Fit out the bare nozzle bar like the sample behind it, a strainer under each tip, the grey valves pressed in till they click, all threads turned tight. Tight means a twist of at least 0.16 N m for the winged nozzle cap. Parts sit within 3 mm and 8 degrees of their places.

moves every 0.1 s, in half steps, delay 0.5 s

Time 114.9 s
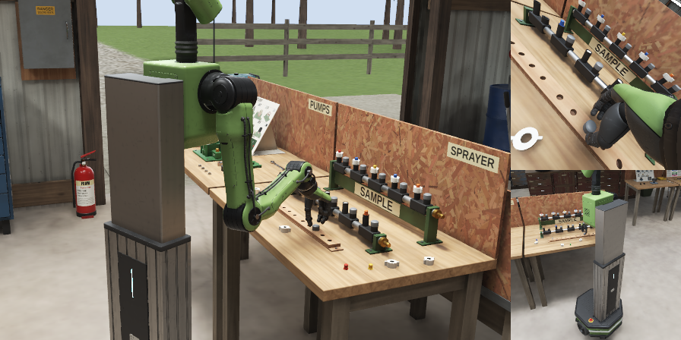C515 R556674718500600500577500564034t515522624i524571625m506571625r490540566e495642644

Rt500505500i500497500m500497500
Ri500496500m500496500
Rt500505500i500496500m500496500
Rt500505500i500496500m500496500
Rt500504500i500496500m500496500
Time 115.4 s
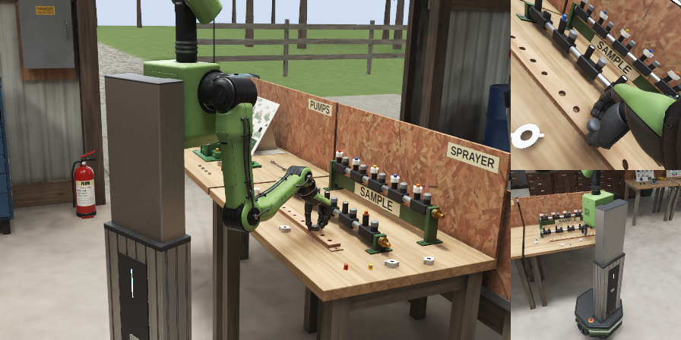C515 R556677718500600500577500564034t515522624i524571625m506571625r490540566e495642644

Rt500504500i500496500m500496500
Rt500499500i500496500m500501500
Ri500495500m500501500
Rt500508498i499498499m500497499
Rt502520494i498495498m500491497r500500498
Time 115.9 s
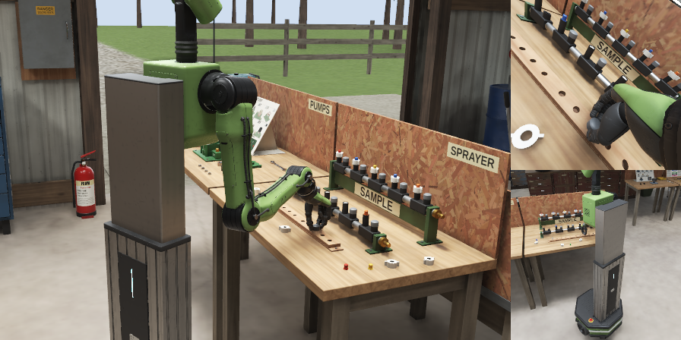C515 R556676718500600500577500564021t515529625i524565625m506566625r490540566e495642644

Rt502520494i498495498r500500497
Rt502519494i499492497m499491497
Rt502519494i499491497m499490496r500500497
Ri499490497r500500497
Ri498491497
